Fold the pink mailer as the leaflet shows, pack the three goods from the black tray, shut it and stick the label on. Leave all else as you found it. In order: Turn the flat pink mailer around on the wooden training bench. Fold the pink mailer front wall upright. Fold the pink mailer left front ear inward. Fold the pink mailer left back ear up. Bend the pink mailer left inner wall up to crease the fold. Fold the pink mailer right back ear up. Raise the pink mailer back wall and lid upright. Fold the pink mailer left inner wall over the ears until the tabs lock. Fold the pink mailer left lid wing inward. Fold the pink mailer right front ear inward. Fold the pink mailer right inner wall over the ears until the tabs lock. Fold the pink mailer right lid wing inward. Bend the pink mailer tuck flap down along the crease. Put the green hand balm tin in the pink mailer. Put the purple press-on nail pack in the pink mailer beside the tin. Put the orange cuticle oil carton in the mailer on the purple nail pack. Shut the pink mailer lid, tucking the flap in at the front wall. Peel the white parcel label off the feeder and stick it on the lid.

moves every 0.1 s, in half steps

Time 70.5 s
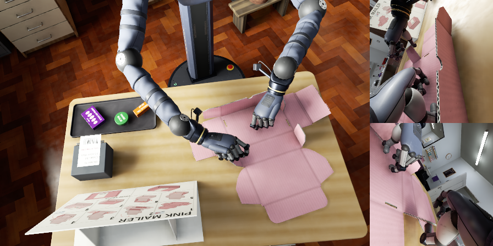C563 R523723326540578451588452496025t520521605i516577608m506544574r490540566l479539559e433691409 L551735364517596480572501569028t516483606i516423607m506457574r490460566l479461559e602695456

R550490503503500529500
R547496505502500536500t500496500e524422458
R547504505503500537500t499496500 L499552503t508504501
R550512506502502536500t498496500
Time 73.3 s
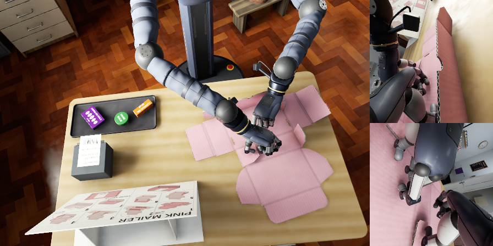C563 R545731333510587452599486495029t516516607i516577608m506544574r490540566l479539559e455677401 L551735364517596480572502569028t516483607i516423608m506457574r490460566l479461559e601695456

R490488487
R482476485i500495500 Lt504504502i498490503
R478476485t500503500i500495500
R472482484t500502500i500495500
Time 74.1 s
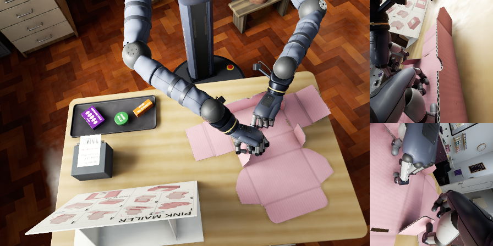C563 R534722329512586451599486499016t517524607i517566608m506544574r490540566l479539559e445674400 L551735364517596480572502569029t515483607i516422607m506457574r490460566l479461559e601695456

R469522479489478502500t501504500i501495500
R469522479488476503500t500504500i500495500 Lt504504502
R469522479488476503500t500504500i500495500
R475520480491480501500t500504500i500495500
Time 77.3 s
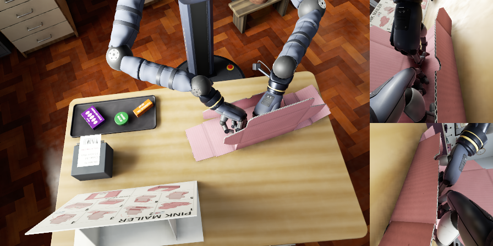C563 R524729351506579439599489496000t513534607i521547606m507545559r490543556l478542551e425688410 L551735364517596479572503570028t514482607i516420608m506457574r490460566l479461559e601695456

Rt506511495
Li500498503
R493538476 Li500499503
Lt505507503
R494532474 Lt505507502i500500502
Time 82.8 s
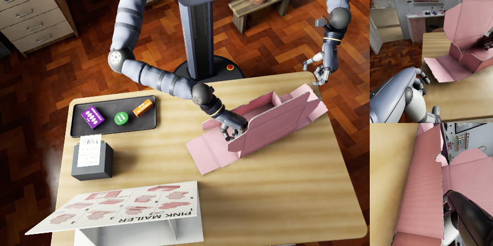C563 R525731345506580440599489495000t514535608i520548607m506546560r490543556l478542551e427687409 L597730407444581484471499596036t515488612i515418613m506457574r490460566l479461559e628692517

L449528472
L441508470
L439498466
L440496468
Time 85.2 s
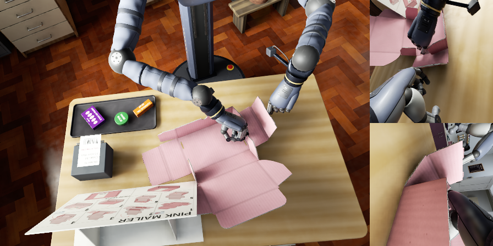C563 R524733345505581441599490494000t517539606i520549607m506546562r490544555l478542551e427687409 L563719375524594526565465568036t515488612i515418614m506457574r490460566l479461559e601682447

Rm500498505r500498504l501498503 L515522489507536492500t502488494i502511494
L510518494504524495500i501511496
Rm500500502r500499502l500499502 L508516498501516497500t501489498i501510499
Rm500500502r500500502 L504514500499510498500t501491500i501511500
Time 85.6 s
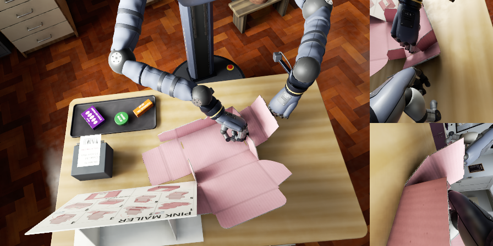C563 R524733345505581441599490494000t517538606i520550607m506544567r490542559l478540554e427687409 L566723373533591524576459551018t517477606i517430608m506457574r490460566l479461559e598680444

L503514501500506500500i501505500
Rr500500501 L502512499500504500500i500505500
L502512499500504500500t499500500i500501500
Ri500499500 L503510501498504501500t499501498i501506498m500500499r500500499l500500499
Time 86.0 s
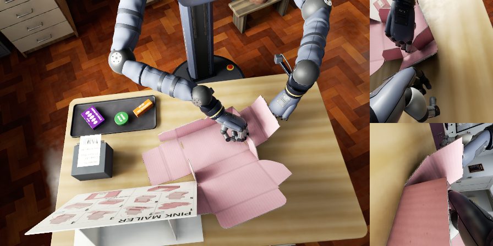C563 R524733344505581441599489494000t517538606i520550607m506544568r490542560l478540555e427687409 L567726373534591522577459548008t518470607i518436608m506457574r490460566l479461559e598681444

L503508501t500501500i500502500m500500501r499500500l501500500
L503508501498502504500t501498499i501503499m500499500l501500500
L503508501t501491497i501507497m500500498r500500498l500500498
L503506501498500504500t500499500i500501500m500499500r500500501l500500501
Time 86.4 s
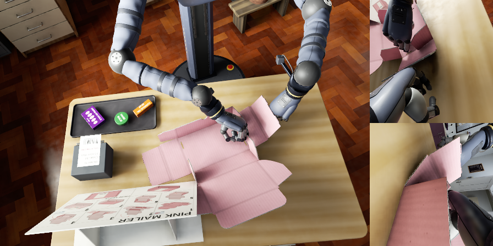C563 R524733345505581441599489494000t517538606i520550607m506544568r490541560l478540555e427687409 L567728373533592520579461547005t518468605i519441606m506456574r490460565l479461559e598682445

Rt501503499 L500504500t500500501i499497501m500500501l500500501
L500504500
hold
Ri500498499
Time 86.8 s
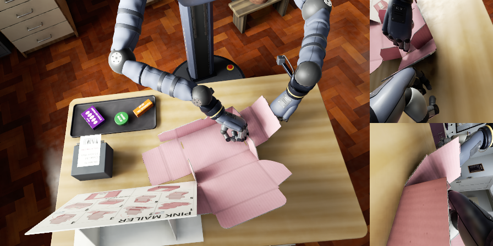C563 R524733344505581441599489494000t517539606i520550607m506544568r490541560l478540555e427687409 L568729373532593520579463548006t518468606i518438607m506456574r490460566l479461560e599683446

hold
Rt500502499i500499499
hold
Rt500501499
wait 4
L499496503
Rt501502499
hold
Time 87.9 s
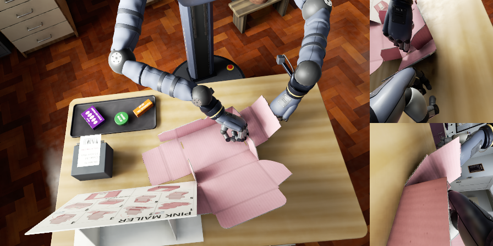C563 R524733344505581441599489494000t517538606i520550607m506544568r490541560l478540555e427687409 L567729373532593520579463548006t518468606i518438607m506456574r490460566l479461560e599683446

Ri500498500
hold
R495496499i500499500 L503496505t500505500i500496500
R463478492502502499500t501498501i500504501m500500502r500499501l501500501 L510480529499494503500t499508501i499493500
R428456484506506499500t500492501i498513501r500500502l501499503 L516460555496486505500
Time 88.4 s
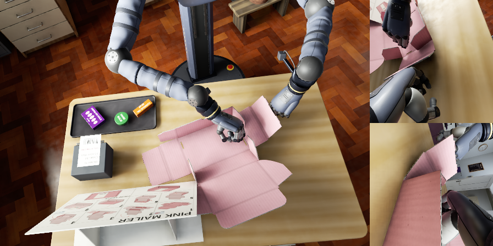C563 R519730343505581442599489493000t517538606i519552607m506544569r490541561l479540555e425686409 L569726377530593520578464551014t517474607i517433608m506456574r490460566l479461560e602683448

R425430486513512495500t500487501i498516500m500501504r500500502l500499504 L500444564493472508500t499503500
R437414495518518492500t500488500i498515500r500500502l500499504 L476436562492460514500
R439428506526524489500m500500502r500500502l500500502 L459440549492456514500t500500499
R433450516532530488500m500499503r500500502l500500501 L449448532492456514500e515504517
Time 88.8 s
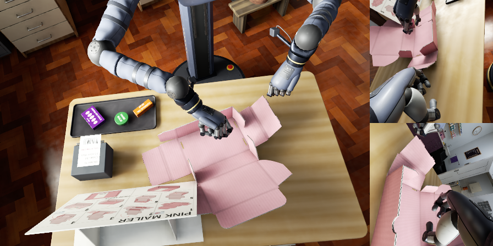C563 R504715344503589455596485476016t517525606i517569608m506544572r490541564l479539559e413677410 L563713389516597520563475574017t517475606i517431608m506456574r490460566l479461560e611686458

R428468523534536487500r500500502 L431462505492456514500
R424478528536538486500e446476527 L419474484492456514500
R427484529539536487500r500499501 L410480476490456515500
R432488526539536484500r500499501 L410482476490458515500
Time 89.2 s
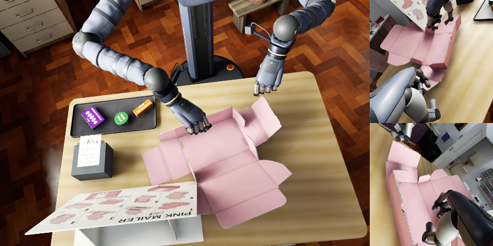C563 R488710351504598481583486446017t517525606i517569608m506543575r490541565l478539559e401672416 L544707386499599515537487592017t517476606i517431608m506456574r490460566l479461560e606688455

R445500520539538484500 L414492471492460514500
R455510514539538487500 L417502465491460512500
R460516511539536487500 L420516458491462512500
R461514509536534486500 L424526454491464512500
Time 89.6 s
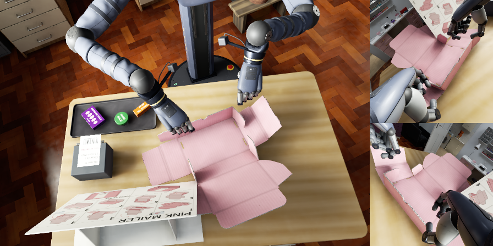C563 R478712355514599507563497423017t517525606i517569608m506543575r490540566l478539559e395671421 L526709377486599507509495599017t517476606i517431608m506456574r490460566l479461560e592692448

R476508507521522492500 L425528451491464512500
L429526458490466510500
R503498501500500500500 L457516474492478507500
L488506491
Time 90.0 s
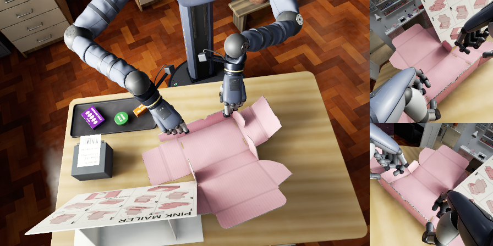C563 R476713356517598512558500419017t517525606i517569608m506543575r490540566l478539559e393671422 L513713370479598498490500599017t517476606i517431608m506456574r490460566l479461560e578696444

hold
hold
hold
hold
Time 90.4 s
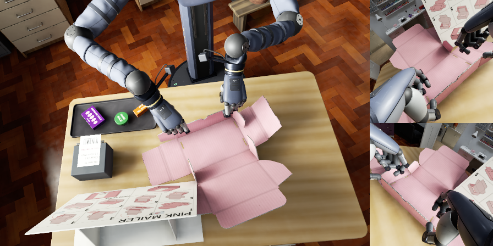C563 R476713356517598512558500419017t517525606i517569608m506543575r490540566l478539559e394671422 L514713370479598498490500599017t517476606i517431608m506456574r490460566l479461560e578696445

R498500501
R499498505
R500494507
R499494505
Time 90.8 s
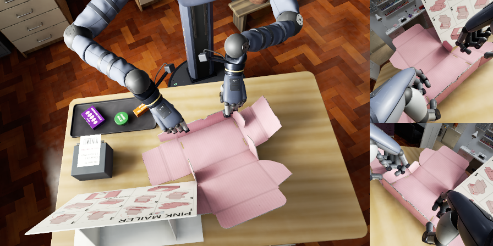C563 R476712357517598512558500419017t517525606i517569608m506543575r490540566l478539559e393670423 L514713370479598498490500599017t517476606i517431608m506456574r490460566l479461560e578696445

R499498503
hold
hold
R501526497t500502500i500498500 L499524503t500499500i500502500
R501550495t500505500i500495500 L498546504t501495500i501505500
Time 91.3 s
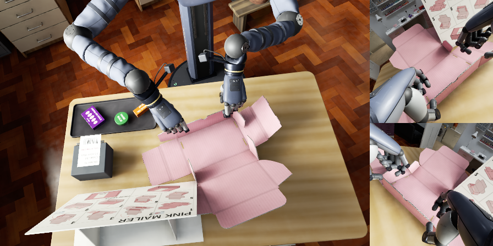C563 R476714356517598512558500419016t517525606i517569608m506543575r490540566l478539559e393671423 L513715370479598498490500599017t517476606i517431608m506456574r490460566l479461560e578697445

R502554496 L499550503
R502542499i501495500 L500540500i501505500
R501524502t500502500 L501524502t500498500i500503500
R498508501
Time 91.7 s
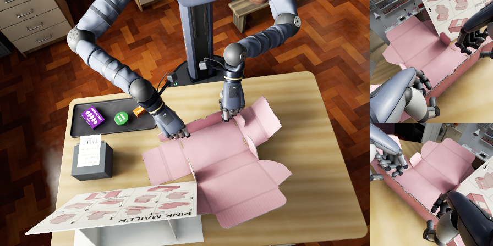C563 R476723356517598512558500419009t517530606i518563608m506543575r490540566l478539559e394674423 L513723370479598498490500599009t518471606i518437608m506456574r490460566l479461560e578701448

Rt500499500 L501500502t500498500
R500500500t500501499i500496499m500500499r500500499 Lt500500499i500503499m500500499r500500499l500500499
Rt500502500i500497500m499500500r499500500 Lt500499500i500503500m500501500
Rt500504500i500495500 L500500500t500496500i501505500m500501500
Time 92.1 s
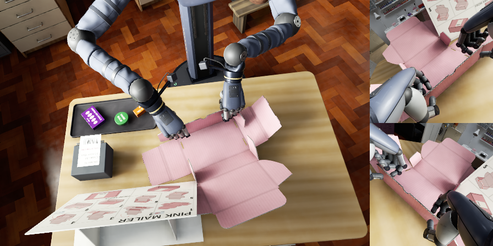C563 R476724356517598512558500419006t517531606i518560607m506543574r490540565l478539559e394674423 L513723370479598498490500599007t518469606i518439607m506456574r490460566l478461559e578701448

Rt500504500i500496500r500500501 Li500504501m500500501
Rt500504500i500495500 Lt500496500i501505500r500500501l501500500
Rt500503500i501495500 Lt500497500i501505500m500499500
Rt500503500i501495500m501501500 Li501505500
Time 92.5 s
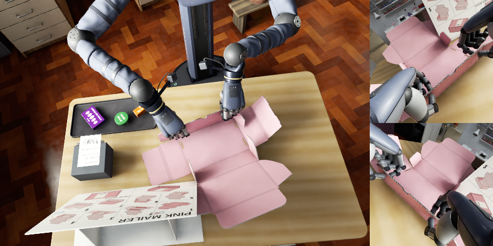C563 R476723356517598512558500419000t517535606i519556608m506543574r490540566l478539559e394674423 L513723370479598498490500599000t518465606i519444608m506457575r490460566l479461559e578701448

Ri501495500 Lt500498500i500505500
Rt500499499i500499499 Lt500497500i499500500
Rt501504497i501495497m500500498r500500498l501501499 Lt500498498i500504497m500500499r500500499
Rt501509495i501492494m500500497r500500497l501501497 Lt501493495i502507494m500500497r500500497l500500498
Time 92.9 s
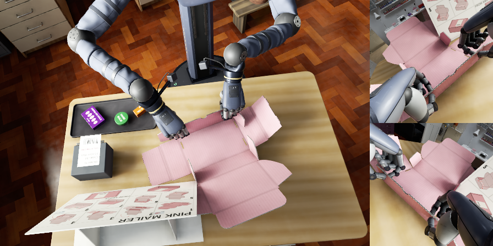C563 R476723356517598512558500419000t518535606i519553608m507544574r490540566l478539559e394674423 L513723370479598498490500599000t518463607i519446608m506456574r490460566l479461559e578701448

Rt501511494i502490493m500500497 Lt501490493i502511492
Rm500500497r500500497 Li502510494m500500497r500500497l501500497
Rt501510495i502489494m500500497r500500497l500500498 Li501511494m500500497r500500497
Rm500500497l500500498 Lt500490495m500500497l501499497
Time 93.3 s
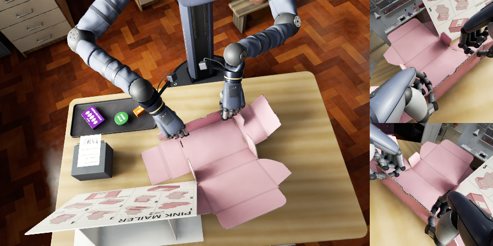C563 R476723356517598512558500419000t518537605i519552607m507544570r490540562l479540556e394674423 L513723370479598497489500599000t519463605i520447607m507456570r490460563l479461556e578701448

Rm500500497r500500497l500501498 Lm500500497r500500497
Rm500500497r500500497l501501498 Lm500500497r500500497l500500498
Lm500500497l500500498
Rm500500497r500501497l500501498 Lm500500497r500499497l500500498
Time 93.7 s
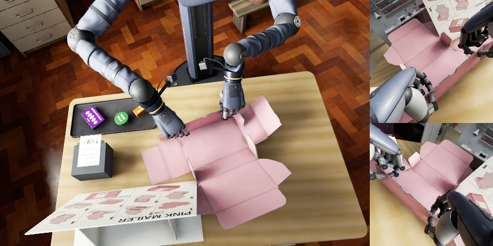C563 R476723356517598512558500419000t519537606i520552608m507544566r490540559l479541553e394674423 L513723370479598497489500599000t519463606i520448608m507456566r490460559l479460554e578701448

hold
Lm500499497l500499498
R501500502m500501498r499501499l500501499
R507500505 L506500503r500499499
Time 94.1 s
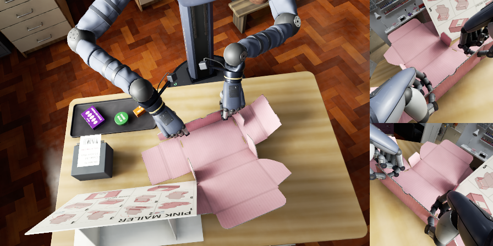C563 R476723356517598512558500419000t519537606i520552608m507544564r490541557l478542552e394674423 L513723370479598497489500599000t518463606i520448608m507455563r490459557l478459551e578701448

R515500510 L514500508
R527500514r500502499 L526500513
R539500519e514502487 L538500517r499499499l500499500e537500516
R549498525 L548500523501502502500
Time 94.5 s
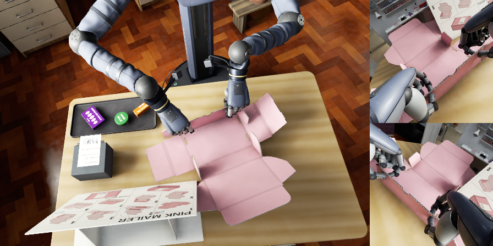C563 R481723359517598512558500419000t519537606i520552608m507545563r490543556l478542551e396675422 L519724373479598497489500599000t518463606i520448608m507455563r490458556l478459551e583701451

R556498528502500499500 L555498526501504502500
R560500535502504499500 L559500530502506499500
R563500540500506500500 L563500533502506499500
R565500543500506500500 L566500534500508500500
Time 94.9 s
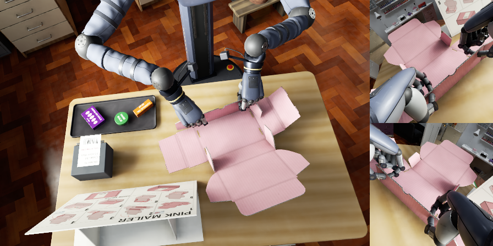C563 R494723366518598512556500417000t519537606i520552608m507545563r490543556l478542551e401678419 L532723379479598498492500600000t518463606i520448608m507455563r490458556l478458551e595702458

R566500545500506500500 L567500532500510500500
R566500545500508500500 L567500532500510500500
R564500546501508502500 L567500532503510501500
R561500545501508502500 L562502531503510501500
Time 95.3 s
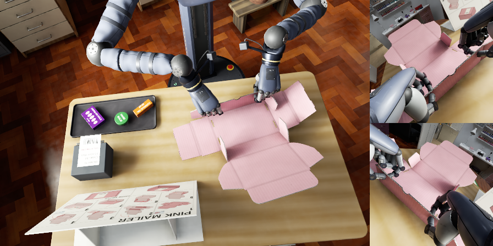C563 R508723376518598511550500414000t519536606i520552608m507545563r490543556l478542551e410684415 L547723387479598500499500600000t518463606i520448608m507455563r490458556l478458551e608701469

R556500541500508500500e546518483 L558502529500508500500e551480544
R547500533500506500500 L548502523500508500500e543482538
R536498523500504500500 L536500518
R522498515 L522500510
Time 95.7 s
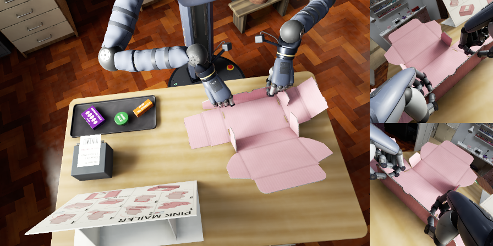C563 R519723383519598509546500411000t519536606i520552608m507545563r490543556l478542551e418688413 L557723392479598501504500600000t518463606i520448608m507455563r490458556l478458551e617698477

R512500509 L512502505502502499500t500492496i501508495r500499500
L504502502t500497499i500503499
L501500502500502500500t500501500i500499500r500501500
Lt500502500i500498500r500501500
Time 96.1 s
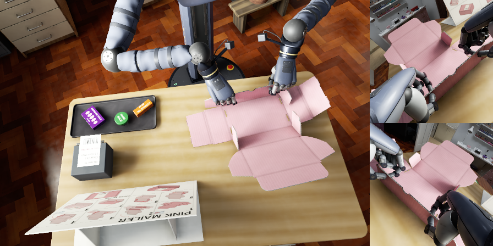C563 R520723384519598509545500411000t519536606i520552608m507545563r490543556l478542551e420688412 L559723393479598501505500600000t519464606i520447608m507455563r490457556l478458551e618697479

Lt500504500i500496500
Lt500505500i500495500
Lt499511501i498486500m500501505r500500503l501502502
Lt498517502i497480499m500501506r500501504l501503503
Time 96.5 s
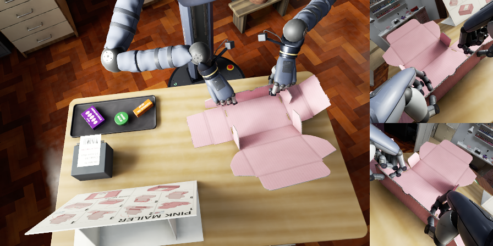C563 R520723384519598510546500411000t519537606i520552608m507545563r490543556l478542551e420688412 L559723393479598501505500600007t518470606i520441608m507455563r490458557l478459551e618697479

Lt497515502i497482500m500500507r500501507l501502506
L500500500t498509500m500500506
Lt498503499i499496500m500500505r500500504l500500503
Lt499501499m500501504r500500502l500500502
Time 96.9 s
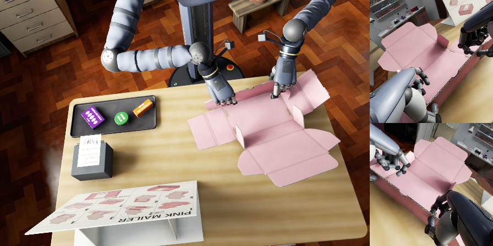C563 R520723384519598510546500411000t518537606i520552608m507545563r490543556l478542551e420688412 L559723393479598501505500600030t516484607i517423608m507456572r490459564l479461557e618697479

Lt500499499r500500502l500500502
Li499500500
Rt500510495i502490492 L500496500
L500480500
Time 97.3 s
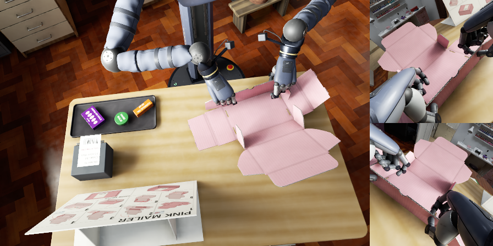C563 R520723384519598510546500411000t518537606i519551608m507545563r490543556l478542551e420688412 L559723393479598501505500600028t516483607i516423608m507457574r490459565l478461559e618697479

L500460500
L499452498
L498454497501502497500
L494466485498518489500
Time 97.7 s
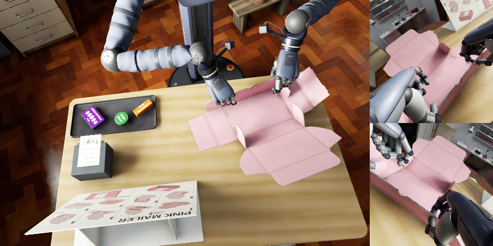C563 R520723384519598510546500411000t518537606i519551608m507545563r490543556l478542551e420688412 L559713392481598501508500600028t516483607i516423608m507457574r490459565l478461559e618694475

L491478473493536481500
L488486468493542476500
L488486468493544476500
L488490468491544477500
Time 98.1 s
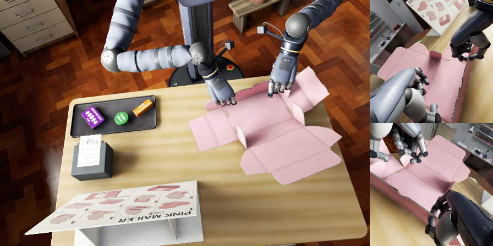C563 R520723384519598510546500411000t518537606i519551608m507545563r490543556l478542551e420688412 L557710385499600499539501592028t516483607i516423608m507457574r490459565l478461559e616689466

L487498466490542476500
L485518462487544478500
L486536460484544481500
L489550460485542483500
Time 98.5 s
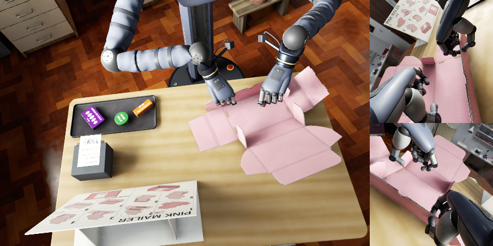C563 R520723384519598510546500411000t518537606i519551608m507545563r490543556l478542551e420688412 L555715376513598488567500574028t516483607i516423608m507457574r490459566l478461559e613687460

L489556465486536485500
L489572474491522492500
L492586486
L497570495
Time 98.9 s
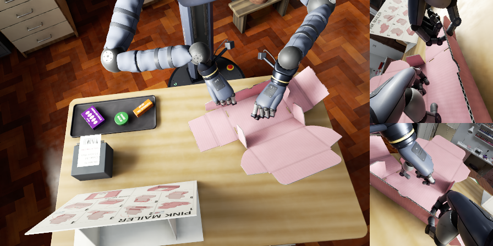C563 R520723384519598510546500411000t518537606i519551608m507545563r490543556l478542551e420688412 L553731371516597481577500564028t516483607i516423608m507457574r490459566l478461559e608691459

L500542500497500499500
L500528500
L499530503500500500500
L501534502
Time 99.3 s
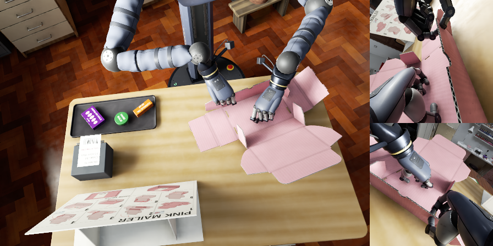C563 R520723385519598509546500411000t517537606i519552608m507545563r490543556l478542551e420688412 L553735370516596479577501564028t515483606i516423607m507457574r490459566l478461559e607694460

L501544502
L501546502t501501501i500499501
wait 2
Rt500505498i501494496 Lt502502501i500499502
Rt500501500i500500501
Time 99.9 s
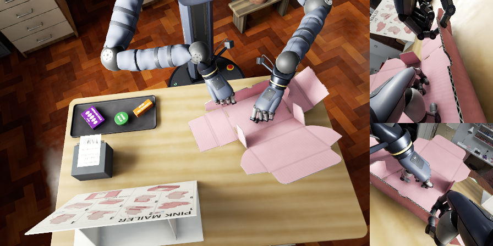C563 R520723385519598509546500411000t517537606i519552608m507545563r490543556l478542551e420688412 L553735370517596479576501565027t515482606i516423606m507457574r490459566l478461559e607694460

Rt500498500i500502500 Lt502503501
Rt500497500i499503500
Rt500496500i499504499
Rt500493501i499510500m500499503r500499502l500499501 Li499498503
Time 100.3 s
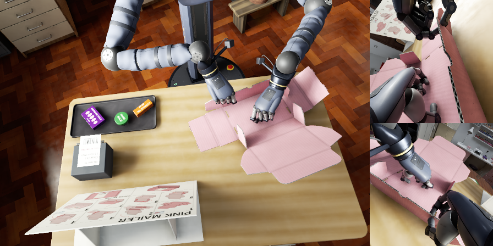C563 R520723385519598509546499411001t517534606i519555608m507545563r490543556l478542551e420688412 L553735370516596479576501564028t515483606i516423607m507457574r490459566l478461559e607694460

Rt500490500i498515499m500499507r500500504l501497503
Rt500491501m500498507r500499504l500498503 Lt503503501
Rt500495500m500499507r500498506l501498505
Ri500502500m499500505r500498505l500499504 Li499497503
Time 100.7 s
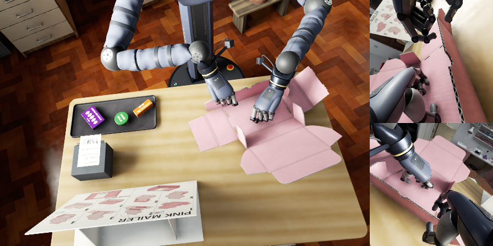C563 R520723385519598509546500411017t517524607i517569607m507543570r490542561l478540555e420688412 L552735370516596479577501564028t515483607i516424607m507457574r490459566l478461559e607694460

Rt500500499r500499504l501499504 L502538503t503503501
Rm500501502r500500502 L502520503i499496503
R501480495m500500501r500500502l500500502 L503510510504496500500
R501436497 L506510522502488499500i499495503
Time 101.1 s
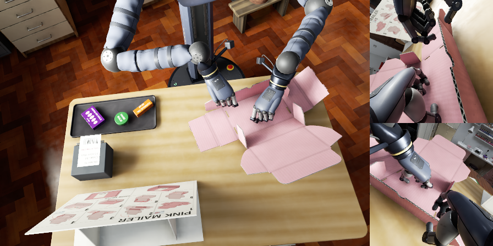C563 R520722384519598510546500411017t517524606i517570607m506544574r490541565l479539559e420688412 L552735371516597480576500565029t516485607i516423608m507457574r490459566l478461559e607694460

R499420491497488502500 L508510534500484500500t502502501
R497444479490468503500 L507510540502482499500t500500501i500500501
R492466466486456504500 L508516530503486498500t499494499i501508498m500500499r500500499e511506519
R490474462486452504500 L504526514503492498500t499490498i502513497m500500497r500500497l501500497e504504511
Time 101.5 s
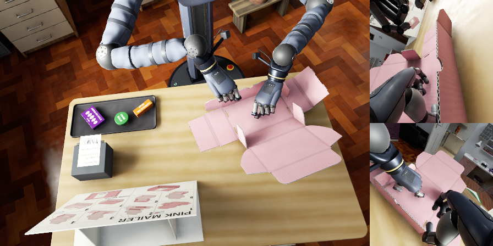C563 R519708380515599507563496422017t517524606i517570607m506543574r490541566l478539560e418680409 L554735377518597481568502573031t516484607i515418609m507457574r490459565l478461559e610696465

R492474463486450504500 L504534507t500487497i502516496
R492474463483450503500 L503542505t501491498i501510497m500500497r500500497
R494476462483450503500 L504544502t502495500i500502500m500500497r500500497l501499498
R495480456486450504500 Lt503499501i499496502m500500497l501499498
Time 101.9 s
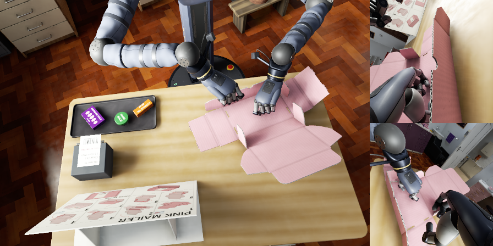C563 R517702373511599499587490452017t517524606i517570607m506543574r490541566l478539560e416674407 L554736378519596481567501574018t513478604i518432604m507457570r490459562l479461556e610696466

R502486452483452503500 Lt503502502i499495503m500500497r500500497l500500498
R516490452480452502500 Lt503503502i499494503m500500497l500500498
R526492450478452501500 Lt503504502i499493503m500499498r500499498l500499499
R528494449478452501500 Lm500499500r500499500l500499500
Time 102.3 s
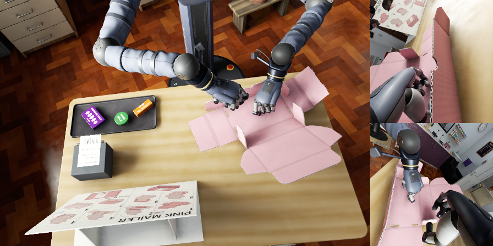C563 R520698364511599488599487488017t517524606i517570607m506543574r490541566l478539560e422672404 L554736378519596482567500574020t513478605i517430604m507456566r490459559l479460553e610696466

R526496450476454502500 Lt503504502i499494503m500500502r500499502l500500502
R526496450475454501500 L503542498m500500503r500500503
R523498459481464499500 Lm500500503r500501503l500501503
R512502477493482500500 Li499495503m500500503
